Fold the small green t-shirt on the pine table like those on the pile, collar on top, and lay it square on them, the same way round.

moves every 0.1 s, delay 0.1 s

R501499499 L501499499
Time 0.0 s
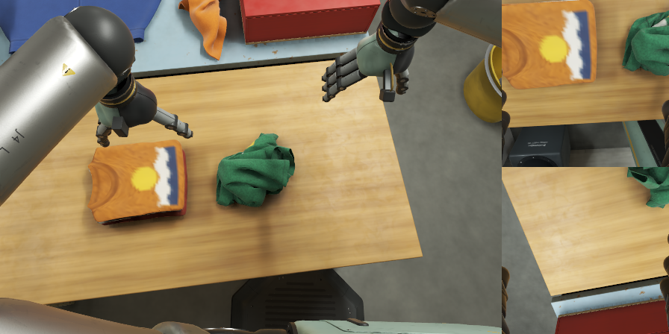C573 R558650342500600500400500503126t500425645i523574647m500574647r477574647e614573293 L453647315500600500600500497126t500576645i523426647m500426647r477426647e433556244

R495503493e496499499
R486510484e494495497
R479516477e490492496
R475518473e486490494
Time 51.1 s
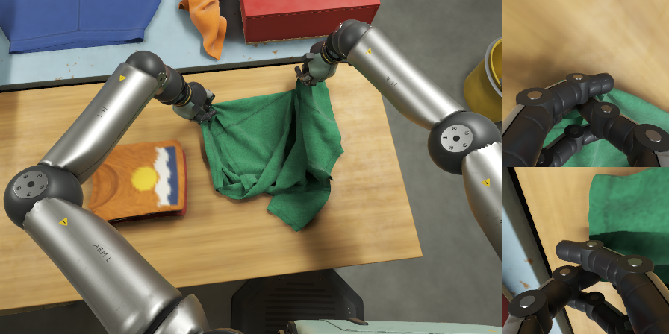C573 R541712389475594522508525404000t500504641i523487640m500516652r477487640e585625300 L472713360527594521568466565000t500502643i523512640m500489650r477512640e426623277

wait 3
Rt500512492i500501501m500470487r500502501 Lt500482488i500499500m500524489r500499501
Rt500501497i500514505m500484492r500515505 Lt500496496i500486505m500511494r500486505
Rt500477503i500530506m500505495r500530506 Lt500519501i500466507m500489497r500473506
Rt500465504i500541505m500514496r500541505 Lt500528502i500463505m500481497r500462505
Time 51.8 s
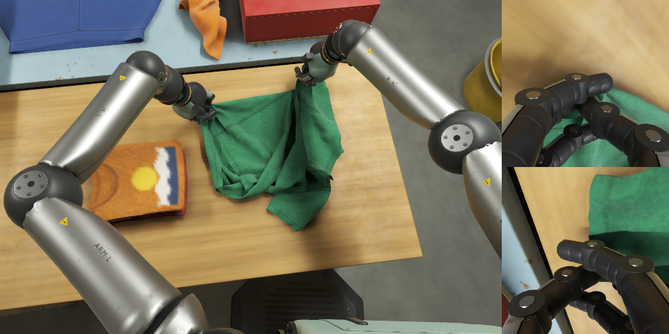C573 R541712389475594522508525404000t500503641i523494643m500516651r477495643e585625301 L472713360527594521568466565000t500503642i523505643m500488650r477505643e426623277

Rt500466503m500515496 Lt500531503m500482497
Rt500477501m500515499r500519501 Li500482500m500485499r500481501
Rt500489499i500509500m500508499r500509500 Li500490500r500489500
Rt500494500 Lt500505500r500494500
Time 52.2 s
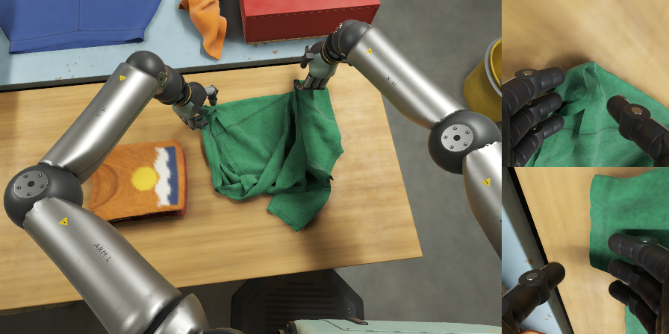C573 R541712389475594523508525404044t500469645i523530647m500530647r477530647e585625301 L472713360527594521568466565045t500532645i523471646m500469646r477471647e426623277

Rt500498500
hold
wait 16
R503498496
hold
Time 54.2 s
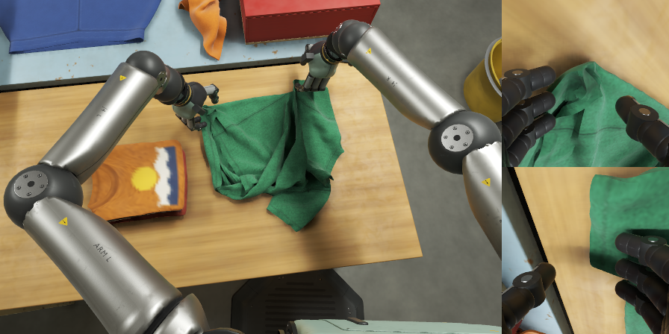C573 R541712389475594523508525404050t500466645i523533647m500533646r477533647e586625301 L472713360527594521568466565050t500535645i523467646m500467646r477467647e426623277

hold
hold
R503486496 L500487500
R503473496 L499475501
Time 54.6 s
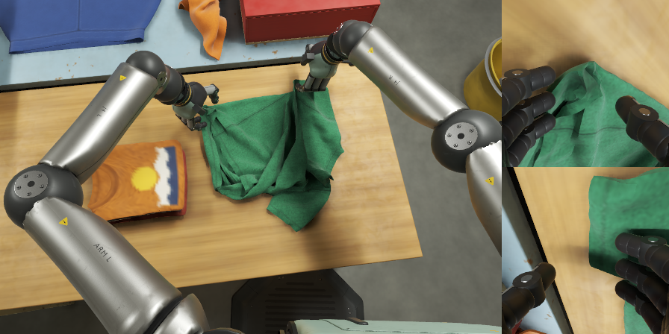C573 R541712389475594522508525404050t500466645i523533647m500533646r477533647e588622301 L472712360527594521568466565050t500535645i523467646m500467646r477467647e426622277

R505466495 L499469501
R506468492500501500500 L500471499500501500500
R508471492498505500500 L501473499501502500500e500487500
R511475490495508500500 L502474499501503500500
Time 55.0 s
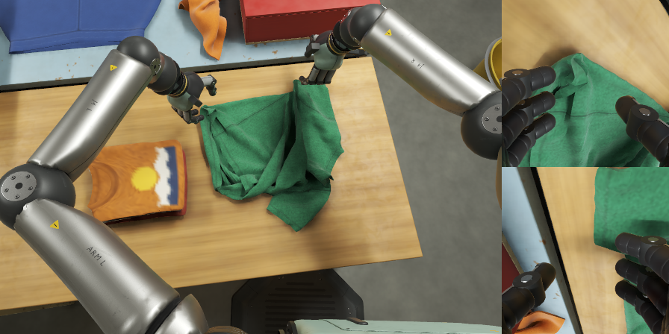C573 R543698387475594523506526404050t500466645i523533647m500533646r477533647e596611303 L471700360527594522568466564050t500535645i523467646m500467646r477467647e425616276

R515476487494510500500 L504475499501504500500
R521476484494511500500 L506475499501504501500
R528478479494511500500 L508477499502504501500
R533480477494512500500 L510478499502504500500
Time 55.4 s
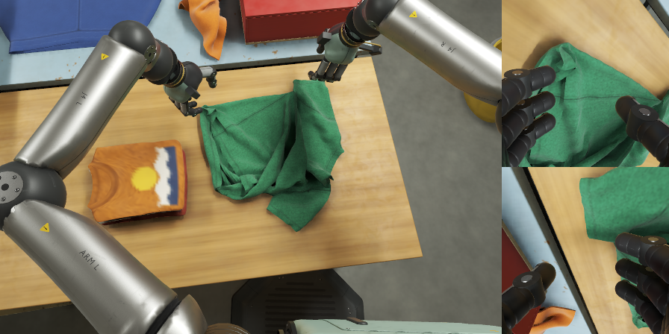C573 R550688382478596519491517402050t500466645i523533647m500533646r477533647e607602303 L472689360528594522572465560050t500535645i523467646m500467646r477467647e425612276

R535483475494511500500e537483496 L511481498501504500500
R537486473494510500500 L512484498502504500500
R539489472494510500500 L513488498502503500500
R539493473495509500500 L513491498501503501500
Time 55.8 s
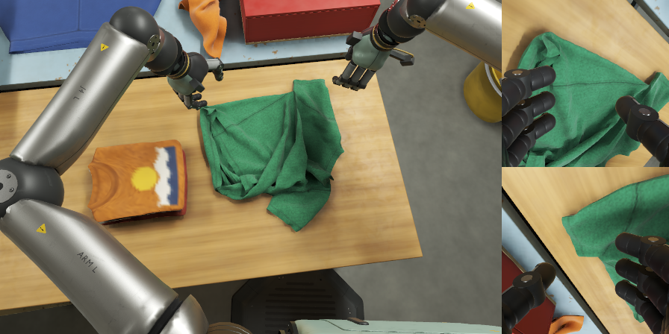C573 R566681371481597515474510404050t500466645i523533647m500533646r477533647e627595301 L477682360529593523575463554050t500535645i523467646m500467646r477467647e425610276

R537495475496508500500 L513494499501503501500
R534497477496507500500 L512496499501503500500
R520498485497504500500 L508498498
hold
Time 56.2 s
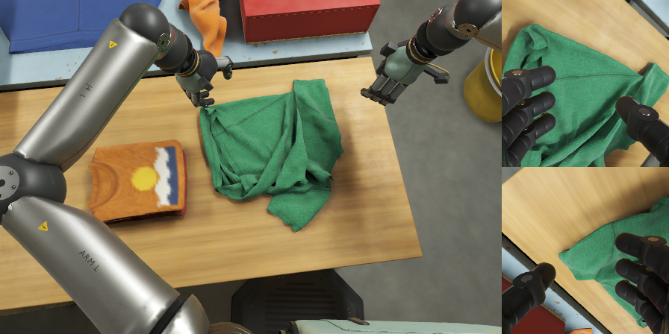C573 R581680361482598512463504407050t500466645i523533647m500533646r477533647e641594296 L482680360529593523578463551050t500535645i523467646m500467646r477467647e426609278

hold
hold
hold
hold
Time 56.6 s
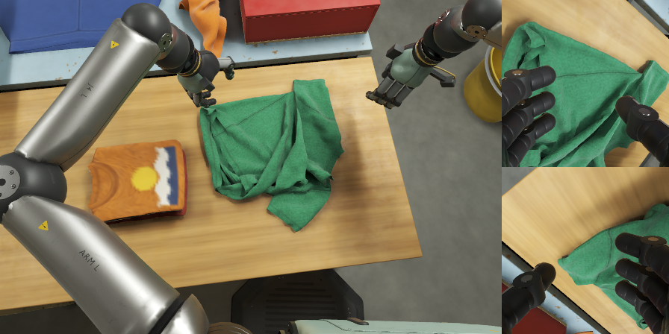C573 R581680360482598511463504407050t500466645i523533647m500533646r477533647e641594296 L482680360529593523578463551050t500535645i523467646m500467646r477467647e426609278

R501500500
hold
hold
hold
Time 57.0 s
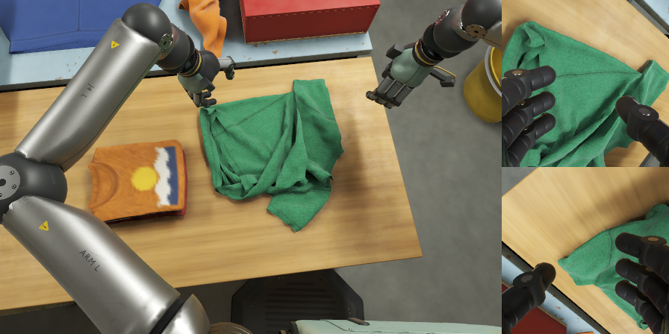C573 R581680361482598511463503407050t500466645i523533647m500533646r477533647e640594296 L482680360529593523578463551050t500535645i523467646m500467646r477467647e426609278

R501499499 Lt500502501i500496501m500498501r500496501
Lt500512503i500482502m500488503r500484502
Lt500523504i500459499m500474503r500461499
Lt500532501i500447490m500469500r500446489
Lt500529498i500452483m500472497r500450482
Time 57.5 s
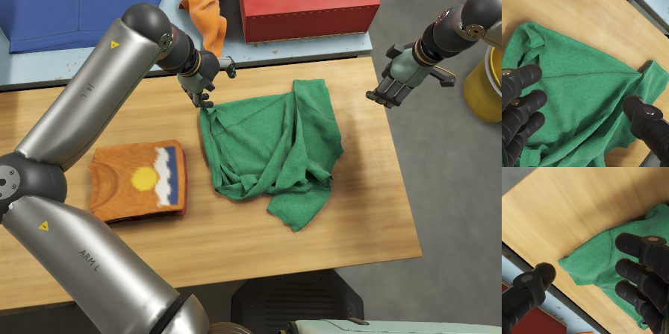C573 R581680361482598511463503407050t500466645i523533647m500533646r477533647e640594296 L482680360529593523578463551083t500550649i523439649m500449650r477440649e426609278

Li500476488m500483497r500473487
Lt500512497i500487491r500485489
Li500492493m500497499r500493494
hold
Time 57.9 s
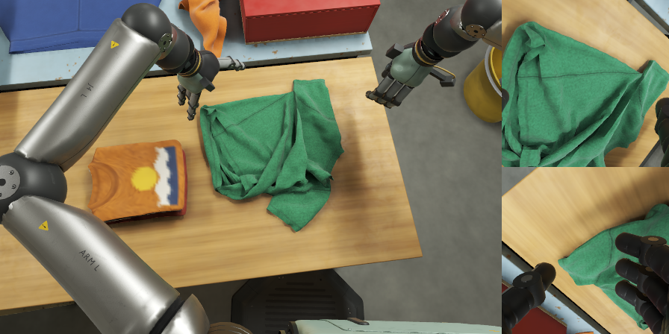C573 R581680361482598511463503407050t500466645i523533647m500533646r477533647e640594296 L482680360529593523578463551126t500573646i523402633m500427647r477401632e426609278

Rt500498501i500504501m500502501r500504501
Rt500488503i500516502m500512503r500516502
Rt500477504i500539499m500526503r500542498 Li500498498
Rt500468501i500554489m500532500r500557487
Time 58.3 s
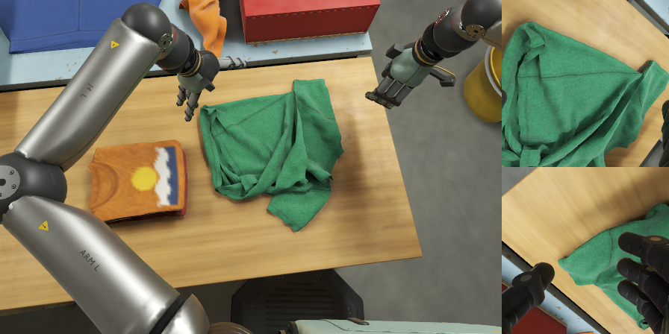C573 R581680361482598511463503407063t500460647i523543649m500540649r477543649e640594296 L482680360529593523578463551126t500576645i523401633m500426647r477398629e426609278

Rt500471498i500545486m500529497r500544486
Ri500531484r500526487 Li500498498
Rt500487496i500515489m500508498r500514490 Li500495496
Ri500509493r500508493
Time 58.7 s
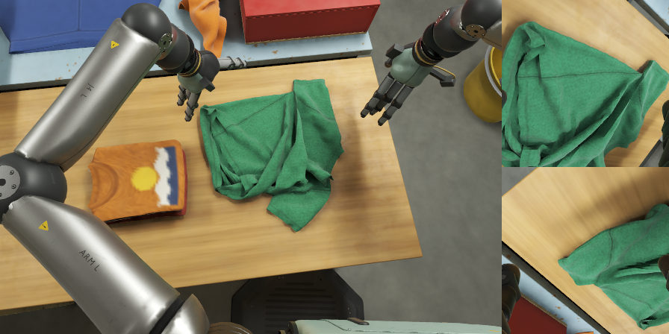C573 R581680361482598511463503407125t500430647i523597634m500573647r477597634e640594296 L482680360529593523578463551126t500576645i523403634m500426647r477398629e426609278

Rt500496499 Li500494494
R500500495500502500500t500502499m500497500r500503497 L505499499501501501500t500496500i500497497m500504500
R498500489499507500500t500507500m500493500 L513500500501502502500t500492500m500507500
R497501483498510499500t500510500m500491500 L519501500501503503500t500490500m500509500
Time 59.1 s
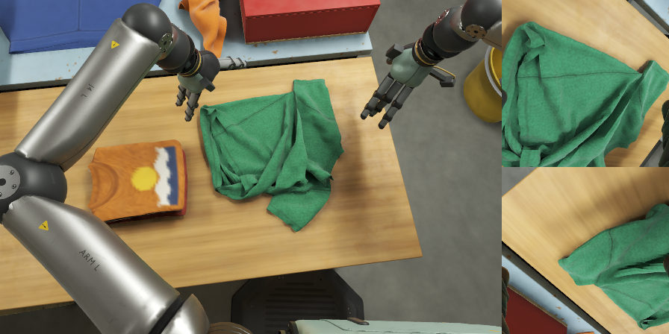C573 R580680359483598511461503408126t500427645i523603629m500572647r477599633e641594296 L484680360529593523579463550126t500574646i523400632m500429647r477398629e428609279

R497502481497511499500t500510499m500490499 L522501500501503504500t500490499m500510500
R496502479497513500500t500509499m500490499 L524501500501503504500t500491499m500510500
R495503478497514500500t500508500m500490500 L525502500501504504500t500493500m500511500
R494504477497514499500t500506500m500490500e498501501 L525503500501504505500t500494500m500511500
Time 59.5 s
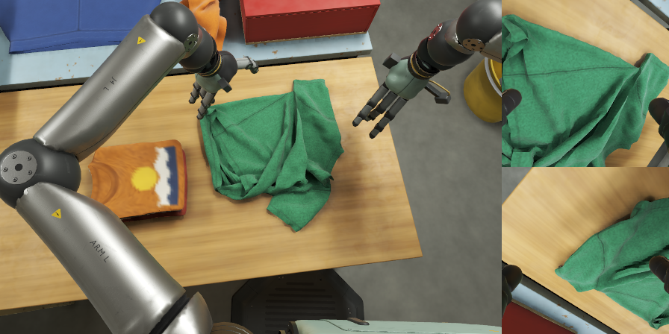C573 R578681351485598510444500417102t500439645i523603629m500558646r477599632e643596296 L493681360525594523583467545103t500562645i523401632m500441647r477398629e433609284

R493504477497515499500t500506500m500489500 L527504500501505505500t500494500m500511500
R492504476497516499500t500507500m500488500 L528504500501505505500t500493500m500511500
R492505476496516499500t500508500m500488500e494497502 L528505500501504505500t500492500m500511500e525495518
R491505476496516499500t500508500m500489500e492494502 L529505500501505505500t500492500m500512500
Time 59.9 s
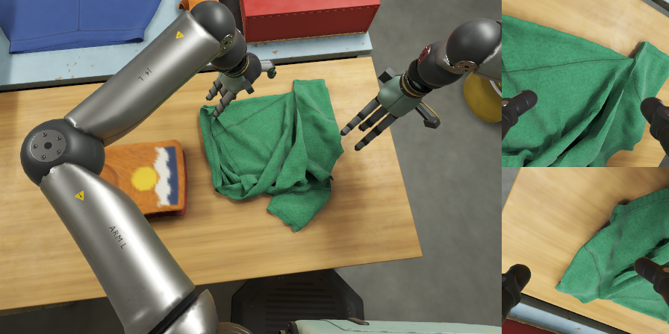C573 R575683341489599509426498433082t500445645i523603629m500545647r477599632e642595296 L505684361519595523588473539082t500555646i523401632m500455647r477398629e442607292

R490506476496517499500t500508500m500489500e492495502 L530505501501505506500t500491499m500512500
R489507476496518499500t500509500m500495500e489496503 L529507500501505506500t500491499m500505500
R489507477496518499500t500509500m500495500e490498503 L530507500501505505500t500491500m500505500
R489507477497518499500t500509500m500496500e491503504 L529508500501505505500t500491500m500504500
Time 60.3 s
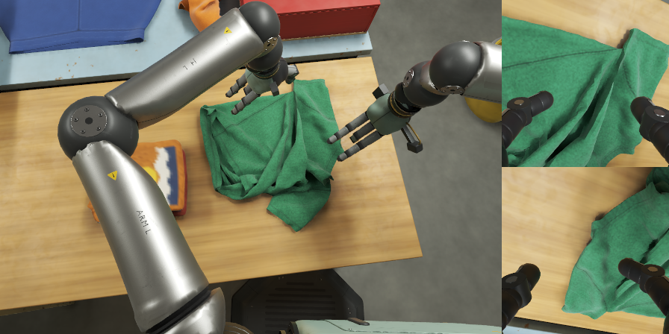C573 R570686331492600505411496455063t500454645i523603629m500535647r477599632e638593297 L517687361513597523593480531062t500546645i523401632m500466647r477398629e454607299

R488508478498518499500t500509500m500496500 L528508500500504504500t500491500
R487509478498518499500t500510500e488507506 L528508500499504504500m500501500
R486510479498518499500t500506499i500499501m500489498r500503497e485500505 L527510500499504504500t500494499i500498498m500512497r500502501
R486510480498518499500t500501499i500499500m500499500r500504497e485498504 L527510500499504504500t500499500i500497497m500501500r500499500
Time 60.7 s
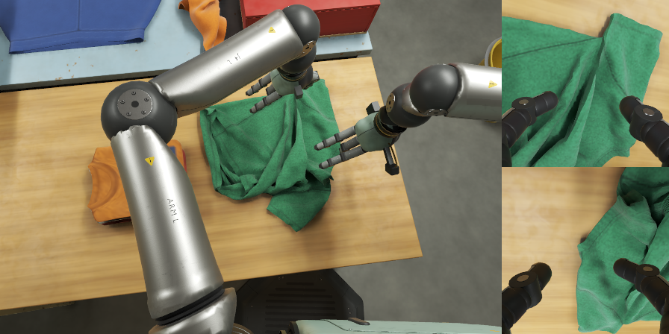C573 R565691322495600504402496481048t500465645i523603629m500531647r477599632e633595299 L530691362508597521596487525050t500537645i523401632m500469647r477398629e468607304

R486511480498517499500t500502499e484505505 L526510500499504503500t500497500m500498500
R485511481499517499500t500502500i500501499e484509506 L525511500500504503500t500497500i500497498
R485511483499516499500 L524511501500504503500
R485511484498515499500 L523511500499504503500i500496496e535498504
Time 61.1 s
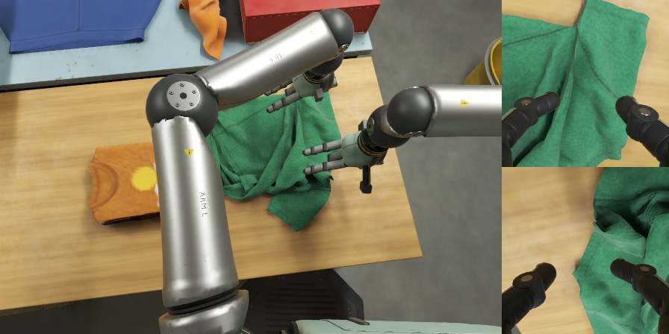C573 R558696314498600503400497508045t500467645i523603629m500529647r477602630e626597301 L541696362504598519598492519046t500534645i523400632m500470646r477397629e482609307

R486511485498515499500m500501500 L522511500499503503500i500498498e534496502
R487511486499514500500e484509504 L520509500500503503500e531503501
R487511487499513500500e482501502 L518509500500503503500
R487509488499512499500e481500502 L516510500500503503500
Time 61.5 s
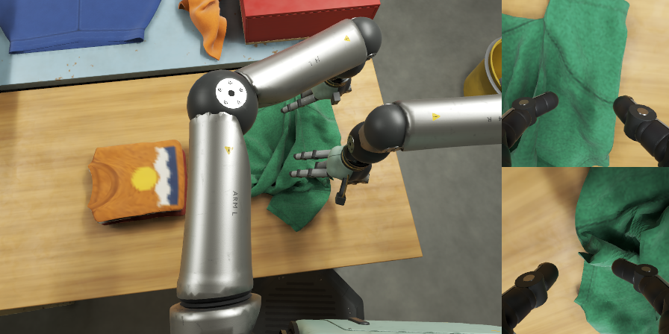C573 R552701308499600501404499529045t500468645i523603629m500530647r477603629e619600303 L550701363501598518599497514046t500533645i523398630m500470646r477397629e495609308

R488509489499511499500e484506502 L515510499500502502500
R491507493500508500500 L511505499500502501500
R496503496500504500500 L505502499500501501500
L501500499
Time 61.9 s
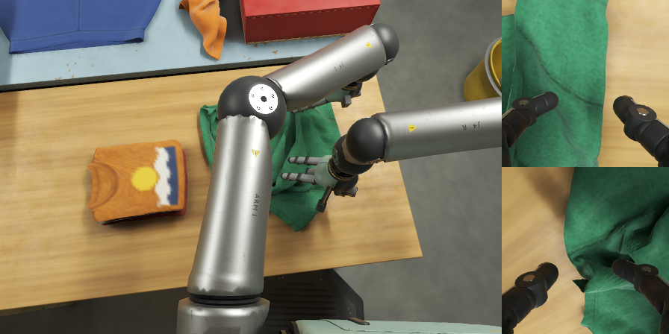C573 R548705305500600500410500543045t500468645i523603629m500530647r477603629e614602303 L556705363498599517599500511046t500533645i523398629m500470646r477397629e502612307

hold
hold
hold
hold
R499499499 L498499499
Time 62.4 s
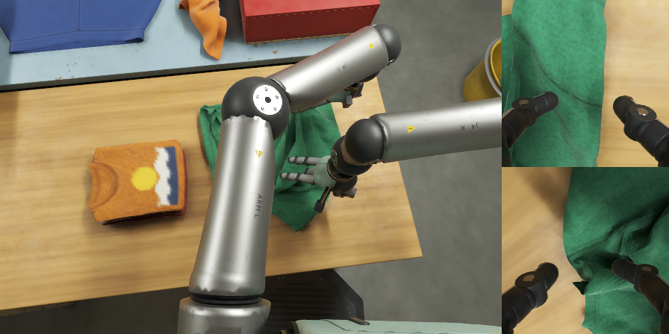C573 R548705305500600500410500543045t500468645i523603629m500530647r477603629e614602303 L556705363498598517599500511046t500533645i523398629m500470646r477397629e502612307

hold
hold
hold
R501502499 L501501498
R502505498 L501504498
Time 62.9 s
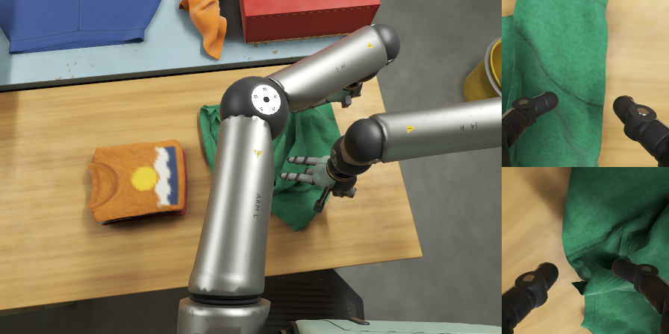C573 R547705305500600500410500543045t500468645i523603629m500530647r477603629e614602303 L555705363498598517599500511046t500533645i523398629m500470646r477397629e502612307

R502507498 L501506498
R502508498 L501507497
R503508497 L501507497
R503508497 L501508498
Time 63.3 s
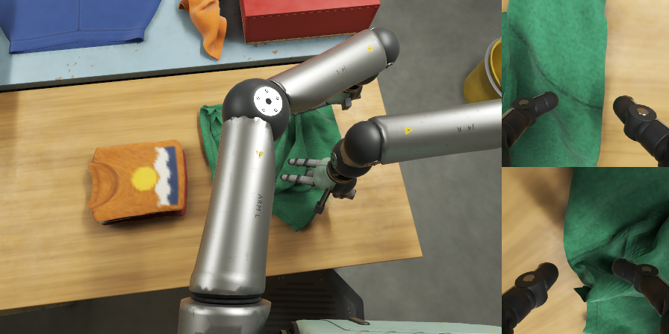C573 R548708304500600500410500543045t500468645i523603629m500530647r477603629e614605304 L556708362498599517599500511046t500533645i523398629m500470646r477397629e503614307

R502509498 L502508498
R502510498 L501508498
R501510498 L500509498
R501509499 L500509498
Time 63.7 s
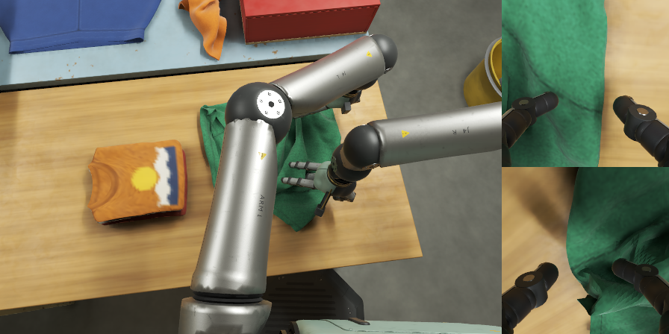C573 R549713303500600500410500543045t500468645i523603629m500530647r477603629e614608304 L557712362498598517599500511046t500533645i523398629m500470646r477397629e503616307

R500509499 L500509498
R500509499 L500509499
R500509499 L500509499
R500508499 L500508499
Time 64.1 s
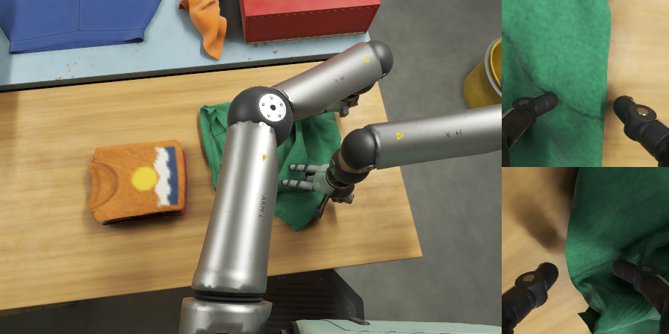C573 R549717304500600500410500543045t500468645i523603629m500530647r477603629e614611304 L557717362498598517599500511046t500533645i523398629m500470646r477397629e504619307

R500507499 L500507498
R500506499 L500505498
hold
L499500499
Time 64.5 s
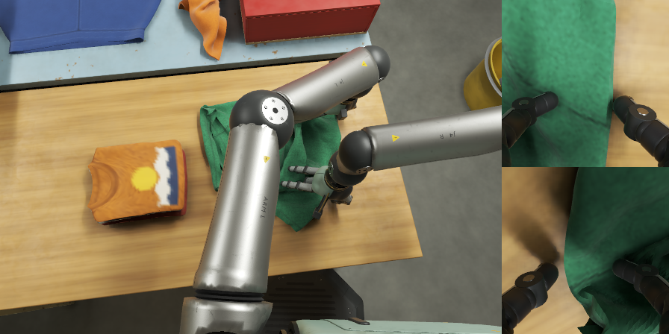C573 R550720304500600500410500543045t500468645i523603629m500530647r477603629e613613305 L557720362498598517599500511046t500533645i523398629m500470646r477397629e505621307

hold
hold
L500499499
R500500499 L500500499
R500502499 L500502499
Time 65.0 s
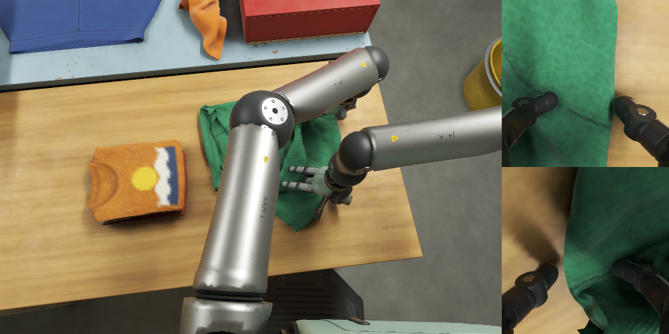C573 R550720304500600500410500543045t500468645i523603629m500530647r477603629e613613305 L557720362498598517599500511046t500533645i523398629m500470646r477397629e505621307

R500503499 L500502499
hold
hold
L500501499
hold
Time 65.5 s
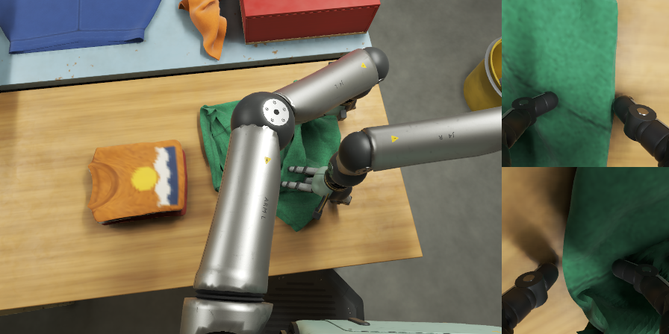C573 R549721304500600500410500543044t500468645i523603629m500530646r477603629e613613305 L557721362498598517599500511046t500533645i523398629m500469646r477397629e505621307

Rm500501501
L499501499
Lm500500501
Rm500502501
Rt500502500m500499501 Lt500499500m500501501
Rt500505500m500496500 Lt500495500m500504500
Rm500495500 Lm500505500
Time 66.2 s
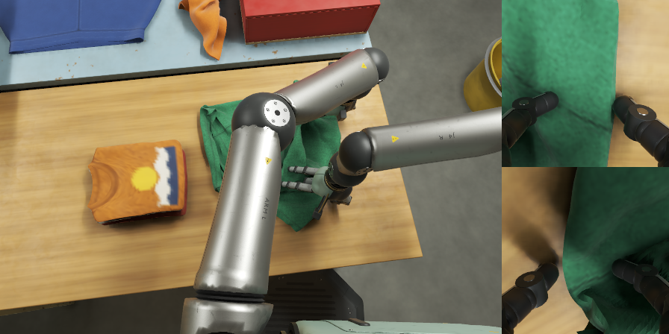C573 R549721304499600500410499543042t500469645i523603629m500529646r477603629e613613305 L557721362498598517599500511044t500532645i523398629m500470646r477397629e506621307

Rt500505500 Lt500495500
Rt500505500m500496500 Lt500495500m500504500
Rt500505500m500496500 Lt500495500m500504500
Rt500505500 Lt500495500m500504500
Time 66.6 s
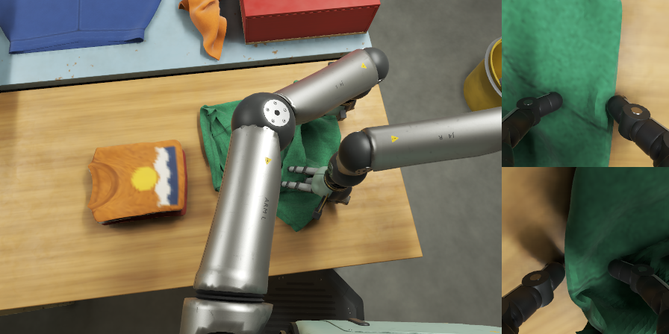C573 R549721304500600500410499543033t500475645i523603629m500526646r477603629e613613305 L557721362498598517599500511035t500526645i523398629m500474646r477397629e505621307

Rt500505500m500496500 Lt500495500m500504500
Rt500505500 Lt500495500m500504500
Rt500505500m500496501 Lt500495500m500504500
Rt500505500 Lt500495500m500504500
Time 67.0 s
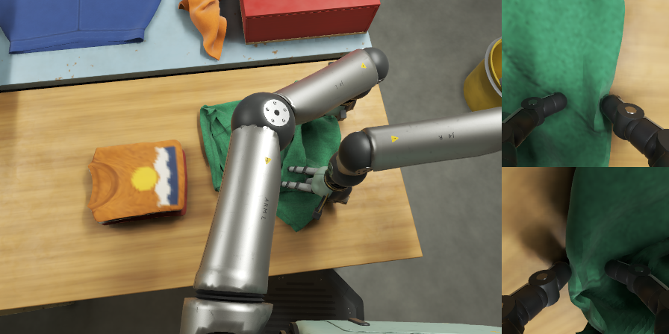C573 R549721304500600500410500543025t500480645i523603629m500523646r477603629e613613305 L557721362498598517599500511026t500522645i523398629m500478646r477397629e505621307

Rt500505500m500496500 Lt500495500m500504501
Rt500505500m500495500 Lt500495500m500504501
Rt500505500 Lt500495500m500504500
Rt500505500m500496500 Lt500495500m500505500
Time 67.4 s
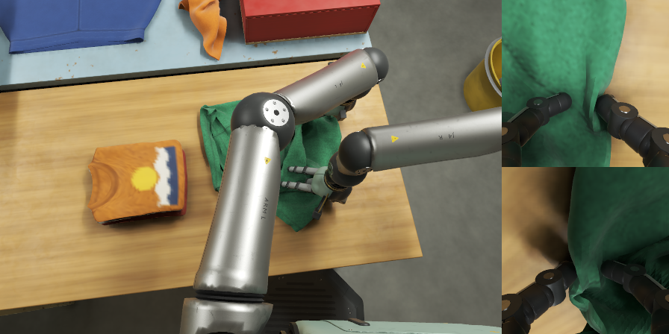C573 R549721304500600500410500543016t500486645i523603629m500519646r477603629e613613305 L557721362498598517599500511017t500516645i523398629m500482646r477397629e505621307

Rt500505500m500496500 Lt500495500m500505500
Rt500505500 Lt500495500
Rt500505500m500496501 L500501498t500495500m500504500
Rt500505500 Lt500495500m500505500
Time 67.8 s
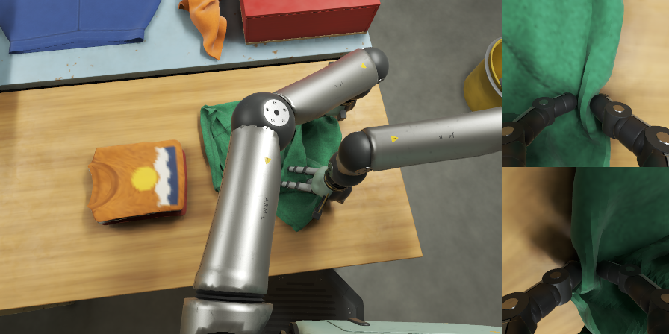C573 R549721304500600500410500543007t500491645i523603629m500516646r477603629e613613305 L557721362498598517599500511008t500512645i523398629m500486646r477397629e505621307

Rt500505500m500496501 Lt500495500
Rt500505500m500495500 Lt500494500m500505500
Rt500505500m500495500 Lt500494500m500505500
Rt500505497i500498502m500491497r500499501 Lt500494500m500506500
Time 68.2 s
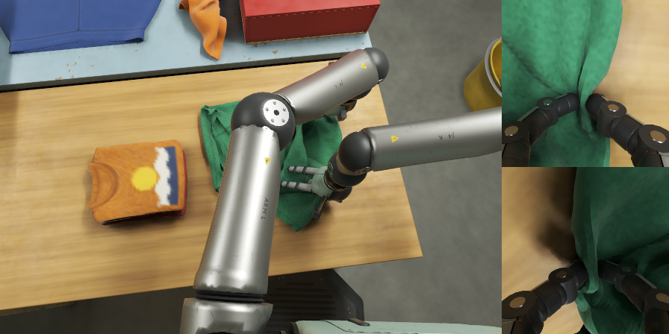C573 R549721304500600500410499543002t500495646i523603629m500515647r477603629e613613305 L557721362498598517599500511002t500508646i523398629m500489647r477397629e505621307

Rt500511494i500494505m500482492r500495504 Lt500494499m500504499
Rt500516491i500494505m500475488r500494505 Lt500492496i500501501m500511495r500502502
Ri500494505r500494505 Lt500486493i500506505m500520491r500506505
Ri500494505r500494505 Lt500482490m500526486r500506505
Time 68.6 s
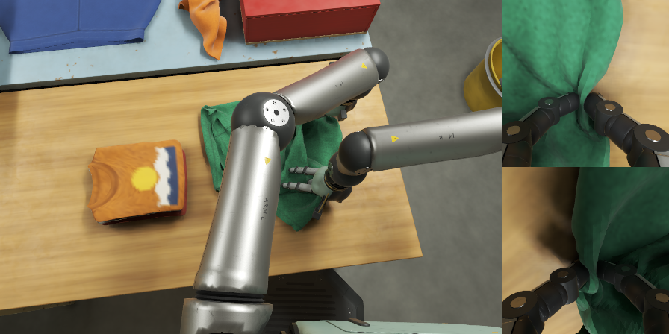C573 R549721304500600500410500543001t500495645i523597634m500514646r477597634e613613305 L557721362498598517599500511000t500507646i523399631m500489647r477399631e505621307

Ri500494505r500494505 Li500506505m500526487r500506505
Ri500493505r500493505 Li500506505r500506505
Li500507505r500506505
Li500507505r500507505
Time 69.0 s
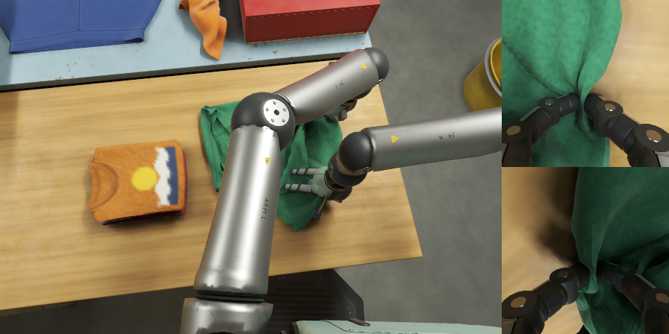C573 R549721304500600500410500543001t500495645i523590639m500514646r477590639e613613305 L557721362498598517599500511000t500507646i523407637m500489647r477406637e505621307

Ri500497502r500497502 Li500505504
Ri500496502r500497502 Li500505503
Ri500497502 Li500502501r500503502
Ri500498501 Li500499499r500503502
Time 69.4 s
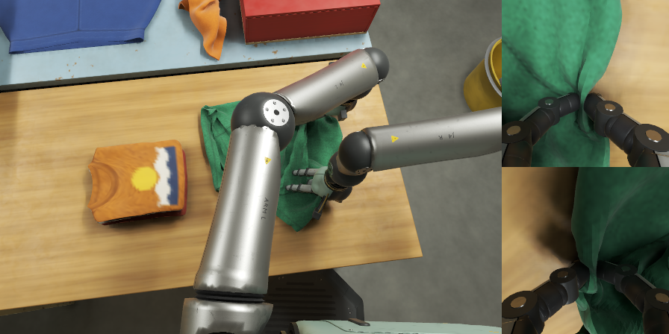C573 R549721304500600500410500543001t500495645i523586642m500514646r477587641e613613305 L557721362498598517599500511000t500507646i523416643m500489647r477412640e505621307

Ri500497501
Ri500498501 Li500495497
Ri500497501
Ri500496502
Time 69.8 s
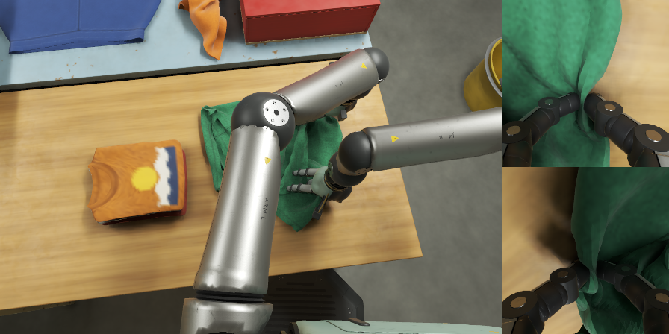C573 R549721304500600500410500543001t500495645i523584643m500514646r477586642e613613305 L557721362498598517599500511000t500507646i523414642m500489647r477414642e505621307

hold
Ri500496502
hold
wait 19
R501492498500498500500e498492499 L496492499499499500500
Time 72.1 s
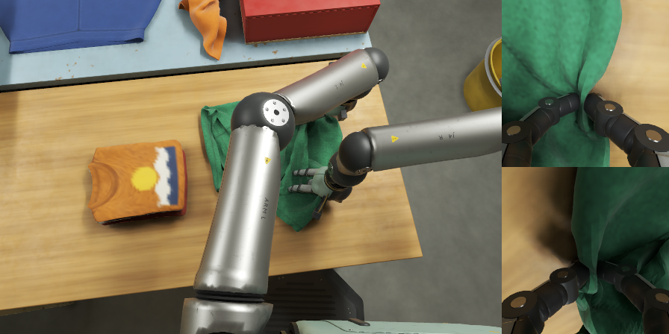C573 R549721304500600500410500543001t500495645i523580644m500514646r477586642e613613305 L557721362498598517599500511000t500507646i523412641m500489647r477414642e505621307

R501481497500496500500 L493481500498499500500
R501475497500496500500i500498500 L493474500498499500500
R501473497500496499500 L492473499498499500500t500487494m500519492
R502473497500495499500 L491473499498498500500t500490496m500514495
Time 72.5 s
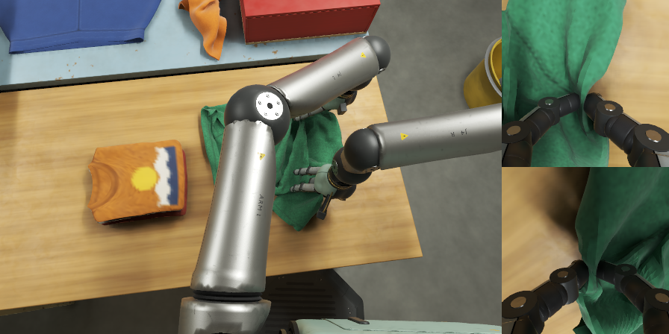C573 R550711303500600500407500538001t500495645i523577645m500514646r477586642e615606304 L554712362498599515599500513000t500507646i523412641m500489647r477414642e502616307

R501474498500494500500 L490473499497498499500e495481500
R502475497500492500500 L488474499498496500500e495478499
R503475497501489500500 L485475499499493500500e494479499
R504476496501487500500 L482476497498491500500e490479498
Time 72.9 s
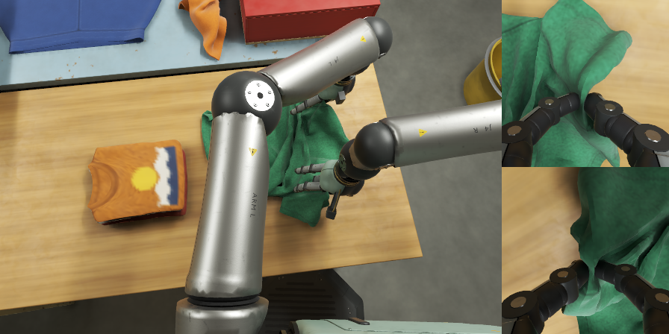C573 R551700302500600501403500526001t500495645i523577645m500514646r477586642e617598302 L549701362498599512598500519000t500507646i523412641m500489648r477414642e498606307

R504475496501486500500 L480474497498490499500e486480498
R504476495501486499500 L478476496499491499500e484480497
R505476495501486499500 L476476496499491500500e484481496
R506476495501485500500 L474476495498490500500e483482495
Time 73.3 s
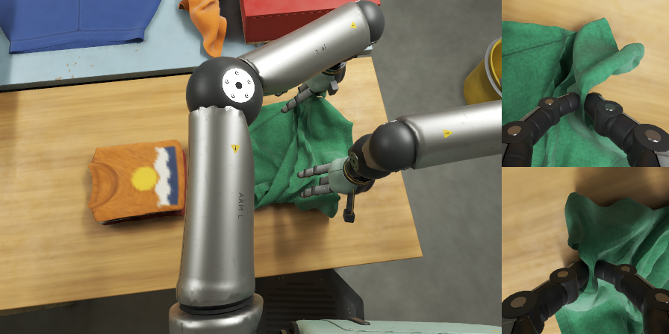C573 R553690300500600502400500504001t500495645i523577645m500513646r477586642e620589300 L539690361497600509594500534000t500507646i523412641m500489648r477414642e490596306

R507477496501485500500 L475476494498490499500e483480494
R507476497502485500500 L476475494499490500500e483481493
R506475497502485500500 L477475493499489500500e485483493
R507475498502485500500 L477475492497489498500e485481491
